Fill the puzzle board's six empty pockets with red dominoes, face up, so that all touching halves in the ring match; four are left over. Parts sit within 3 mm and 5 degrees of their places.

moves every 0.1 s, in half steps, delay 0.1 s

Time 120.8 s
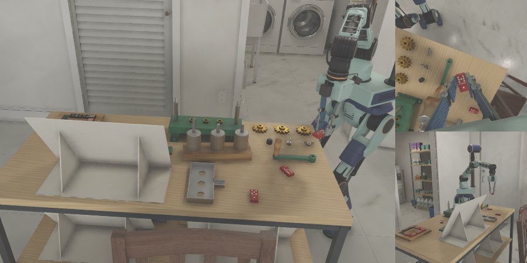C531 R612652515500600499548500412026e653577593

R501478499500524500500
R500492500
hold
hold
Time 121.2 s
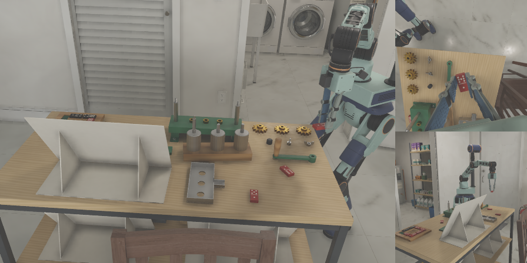C531 R613647515500600500529500404026e654577593

B500499499
B499495495
B497488487
B495480479
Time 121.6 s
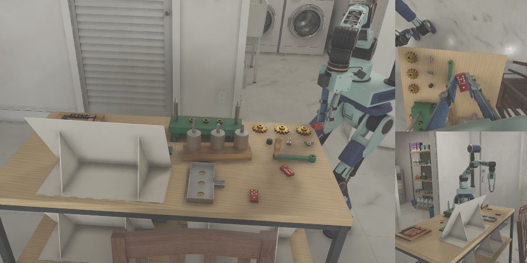C531 R611647517500600500528500404026e653577594

B493474472
B492471469
B492470468
B493472471
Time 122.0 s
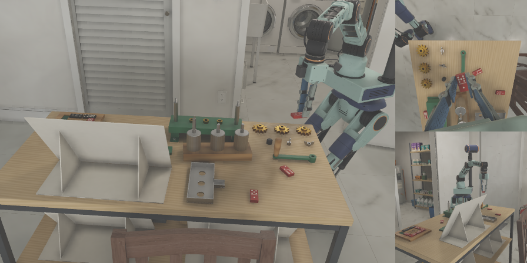C531 R597647537500600500519500402026e646577608

B494477476
B495484483
B498493492
B505498496
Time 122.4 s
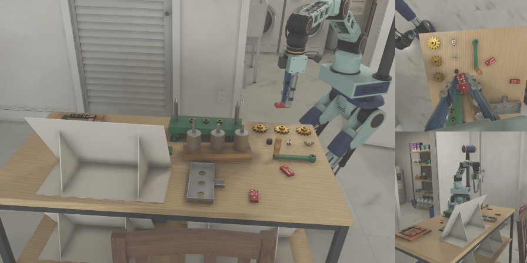C531 R587646553500600499513499401026e641576623

B516496494
B529491487
R494502503501500499500 B540486481
B550483477
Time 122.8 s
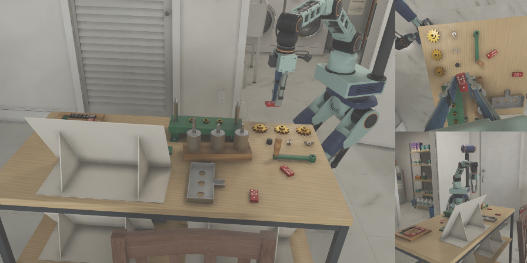C531 R575646556499600500510500401026e633576624

B555481475
B557480473
B557480473
B555481474
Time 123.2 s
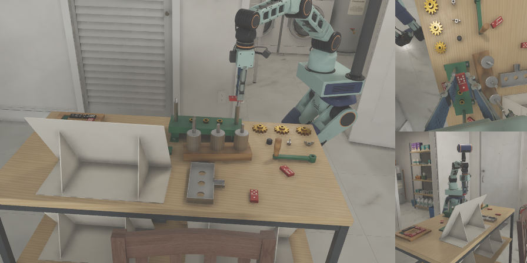C531 R540647567500600500503500400026e604577630

B548483477
B539487482
B528491487
B516495492
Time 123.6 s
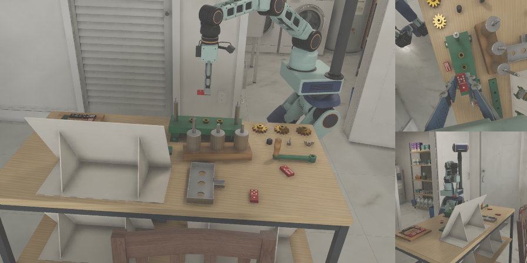C531 R512647578500600500496500400026e578577638

B505498497
B505499500
B512499500
B522498498
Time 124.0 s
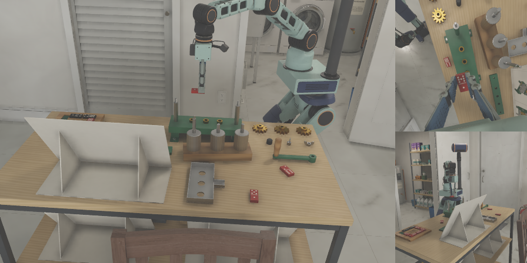C531 R508646580500600500496500400026e573577640

B530497497
B538496497
B544495497
B550494496
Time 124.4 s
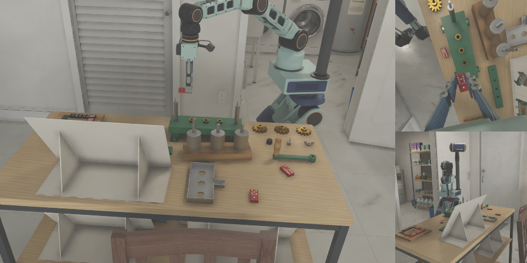C531 R493647581500600500495500400026e560577640

B555493495
B559493495
B564493495
B567493494
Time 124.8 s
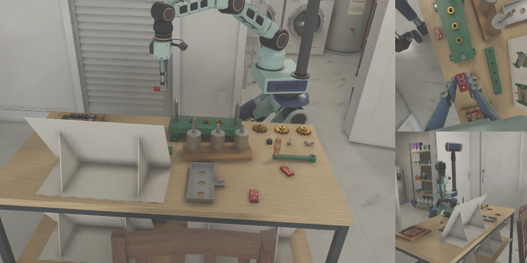C531 R467647583500600500493500400026e536577641

B569492494
B571492494
B572492494
B570492494
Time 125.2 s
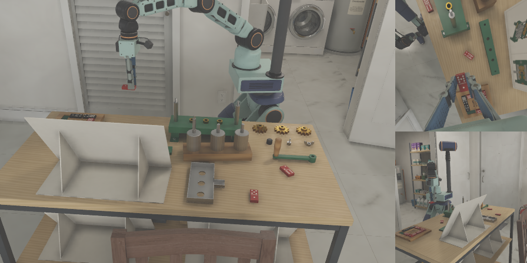C531 R434647586500600500491500400026e505577642

B570492494
B568492494
B565492494
B562493495
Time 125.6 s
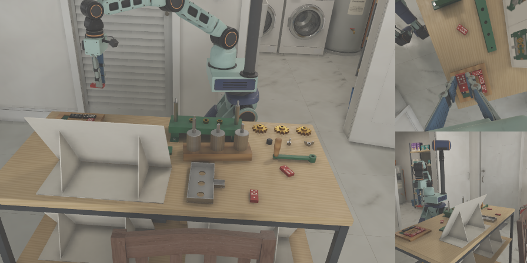C531 R402647589500600500490500401026e474577644

B557493495
B552494496
B546495496
B541496497
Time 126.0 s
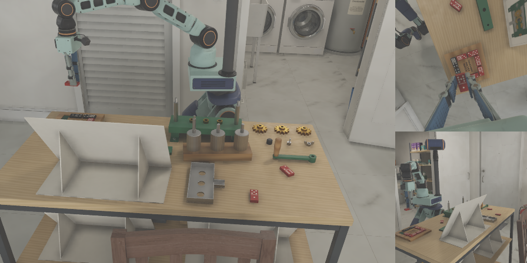C531 R376647592500600500488500401026e448577647

B534496497
B526497498
B518498498
B511499499
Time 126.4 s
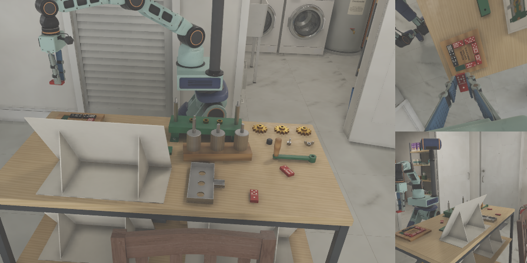C531 R362647594500600500487500401026e432577648

hold
hold
hold
hold
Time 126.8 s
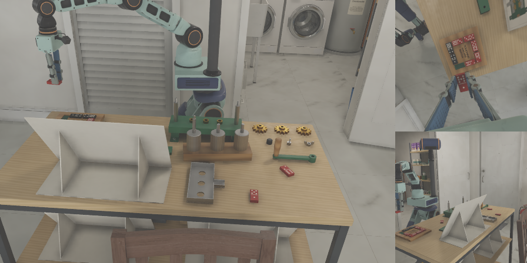C531 R360647594500600500487500401026e429577648

hold
R500514500500516500500
R499530499500532500500
R500544497500548500500
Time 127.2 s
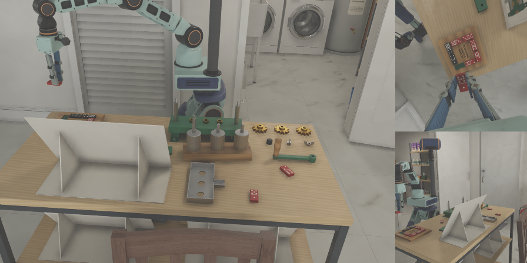C531 R360649594500600500479500402026e430577648

R500552497499558501500
R499556499499564501500
R499554499500564500500
R499556499500566500500
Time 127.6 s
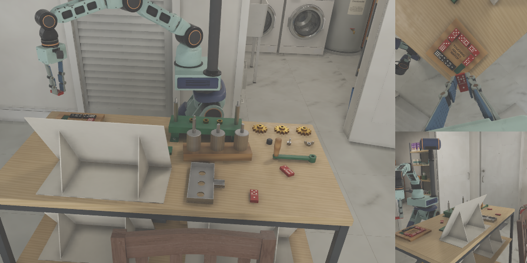C531 R360660594500600500439500420026e430578647

R500556497499566501500
R499554496499566501500
R499554499500566500500
R499556499500564500500
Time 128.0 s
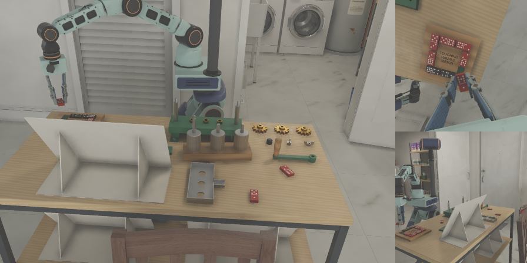C531 R359672594500600500408500460026e429582644

R500554497499562501500
R499548499499552501500
R499538499500536500500
R500522500500520500500
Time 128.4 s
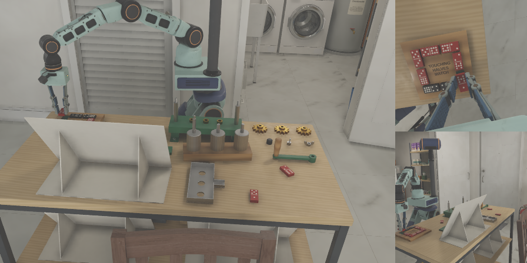C531 R359683593500600500400500501026e429586640

hold
hold
R500498500
hold
R500504500
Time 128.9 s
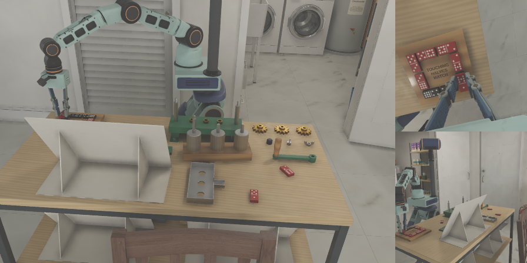C531 R359685593500600500400500506026e429587639

R501510501
R503514503
R503514500
R501512499
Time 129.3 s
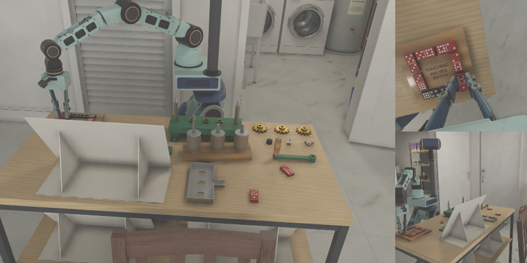C531 R360687594500600500400500506026e429588639

R500512500
R499508501
R500504500
hold
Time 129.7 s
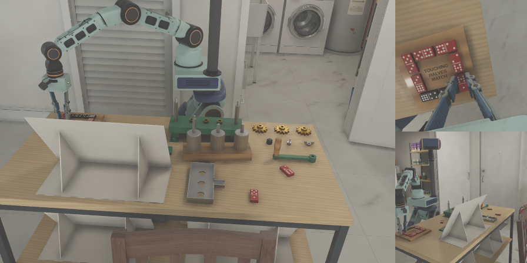C531 R360689593500600500400500506026e428589639

hold
R500502500500500500514
hold
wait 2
R500486500
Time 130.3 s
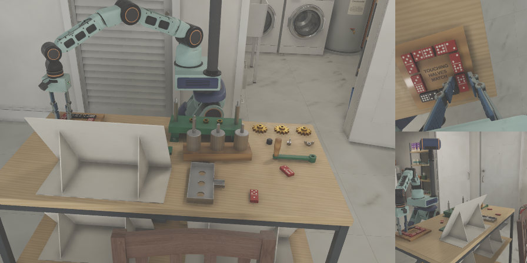C531 R360690593500600500400500506040e428589639

R501464501
R506436506
R514414511
R526404519
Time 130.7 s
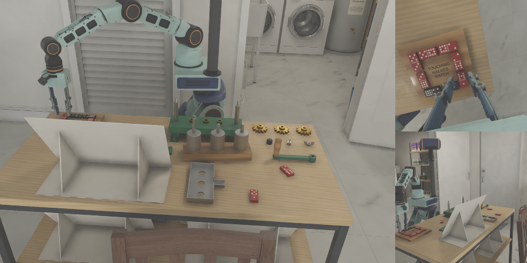C531 R360682594500600500400500506040e430585640

R534404525
R537418528
R533438524
R523460517
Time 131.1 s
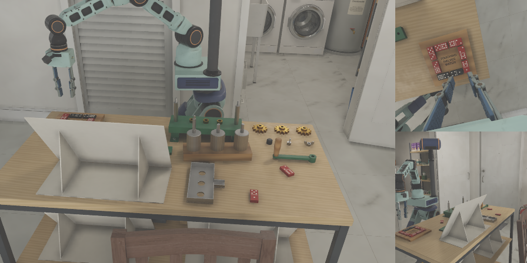C531 R367662599499600499400499506040e438570646

R510482507
hold
hold
hold
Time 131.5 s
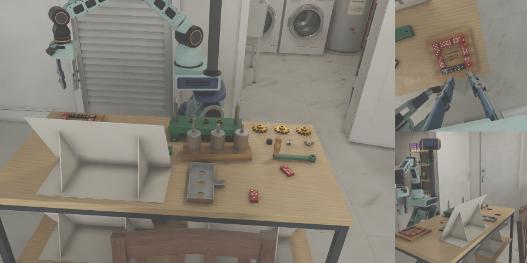C531 R370657601500600500400500506040e441565648

hold
hold
hold
hold
